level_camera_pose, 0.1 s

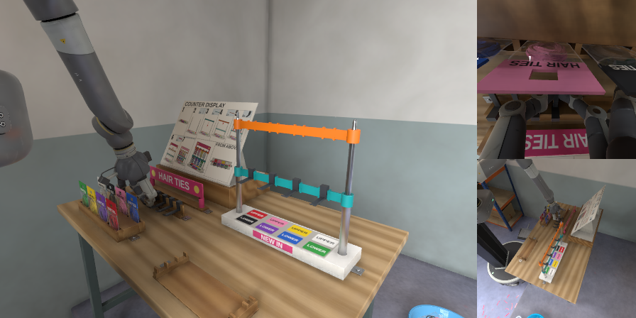R -306 348 814, 15 95 26, -74 -6 67, 5, tips 0 -16 175, 30 113 167, 0 13 178, -30 114 166. Base. Camera 375, 0 25 97, 100 1 0
R423587454515595526426494567005t500500500i500500500m500500500r500500500 B500500500

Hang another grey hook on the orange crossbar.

R423582453515595526426494567000t500506498i500497502m500490496r500495503
